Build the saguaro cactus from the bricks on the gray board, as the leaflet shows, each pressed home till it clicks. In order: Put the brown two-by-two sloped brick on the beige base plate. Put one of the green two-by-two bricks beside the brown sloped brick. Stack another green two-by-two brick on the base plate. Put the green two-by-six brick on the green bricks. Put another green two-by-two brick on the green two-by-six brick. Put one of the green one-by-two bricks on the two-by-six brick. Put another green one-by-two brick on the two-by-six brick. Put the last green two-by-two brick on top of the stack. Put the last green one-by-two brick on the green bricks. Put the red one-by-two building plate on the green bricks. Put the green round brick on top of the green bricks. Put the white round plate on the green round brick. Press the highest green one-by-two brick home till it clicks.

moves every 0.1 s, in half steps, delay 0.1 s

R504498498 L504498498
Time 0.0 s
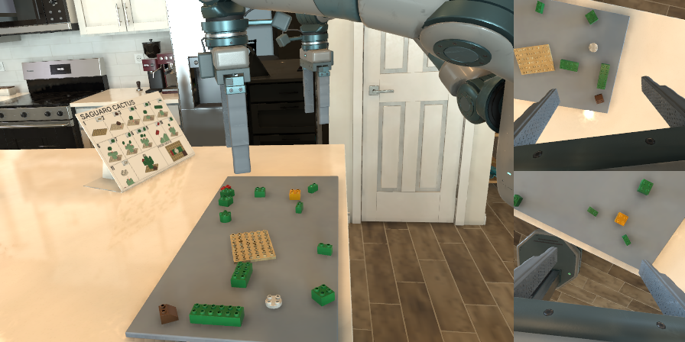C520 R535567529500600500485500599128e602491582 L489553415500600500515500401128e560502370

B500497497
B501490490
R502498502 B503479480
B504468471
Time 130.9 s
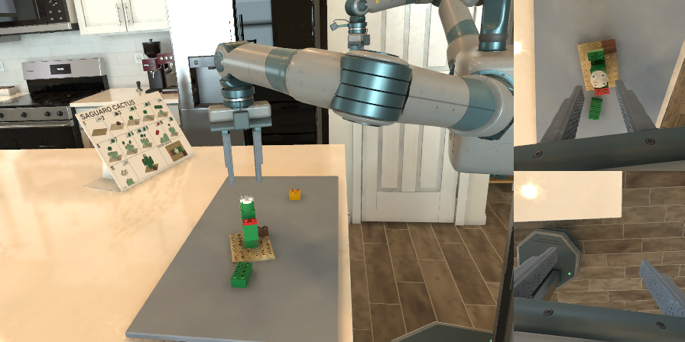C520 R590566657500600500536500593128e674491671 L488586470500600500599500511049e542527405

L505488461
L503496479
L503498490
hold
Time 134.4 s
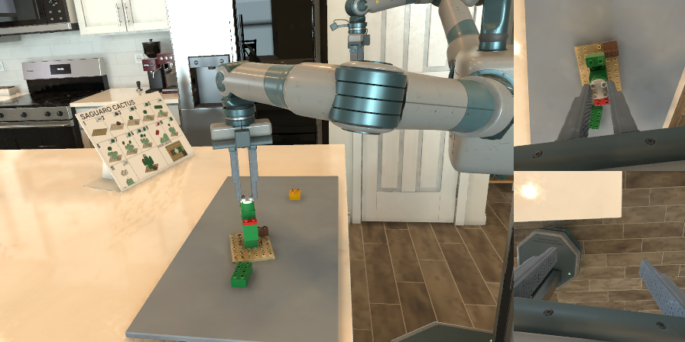C520 R590567657500600500536500593128e674491671 L488598474500600499599500511024e540531407

hold
L501514496
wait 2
L502506498
L502500500
L502498500
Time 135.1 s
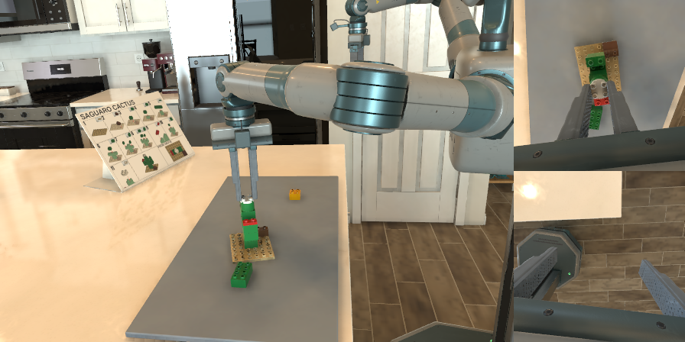C520 R590567657500600500536500593128e674491671 L488598474500600500599500511024e540531407

L502496500502500500519
hold
hold
hold
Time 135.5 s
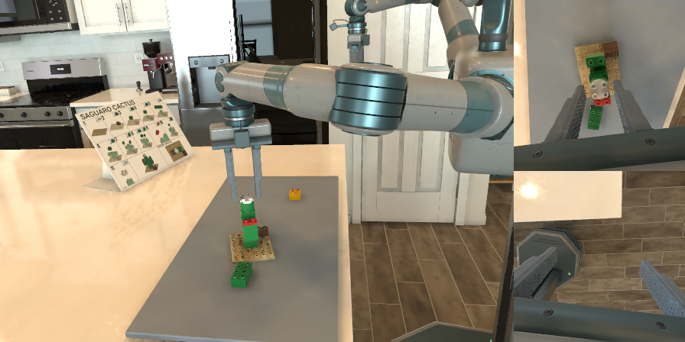C520 R590567657500600500536500593128e674491671 L488598474500600500599500511043e540531407

L504494499
L502482500
L504466498
L504444485
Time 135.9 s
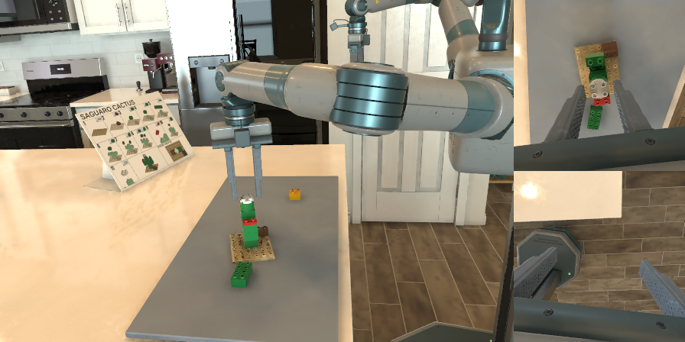C520 R590566657500600500536500593128e674491671 L488596474500600501599500511043e540530407

L505430473e513474494
L507432461
L507444457498500500500
L507464463
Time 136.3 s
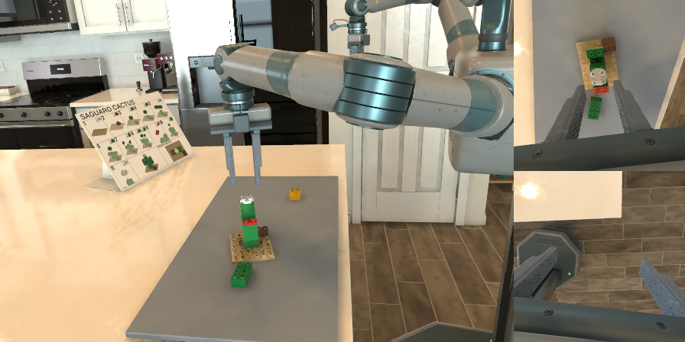C520 R590567657500600500536500593128e674491671 L488586470500600501599500511043e543527404

L505480473
L504492483
hold
hold
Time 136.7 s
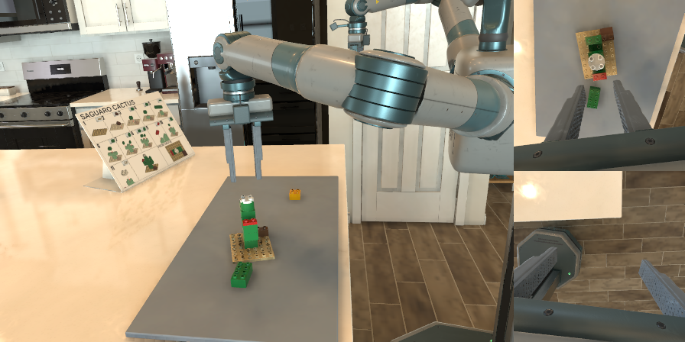C520 R590566657500600500536500593128e674491671 L489583466500600500599500511043e545527402

hold
hold
L502498500
hold
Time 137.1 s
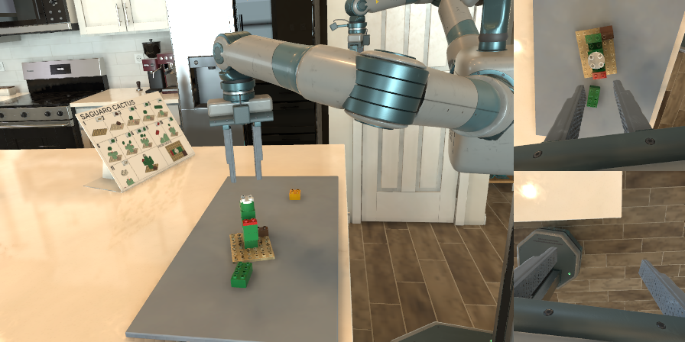C520 R590566657500600500536500593128e674491671 L489583465500600500599500511043e545527402

hold
hold
hold
hold
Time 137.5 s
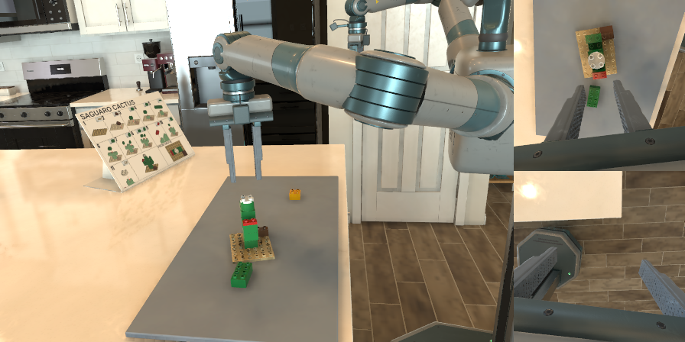C520 R590566657500600500536500593128e674491671 L489583466500600500599500511043e545527403

done
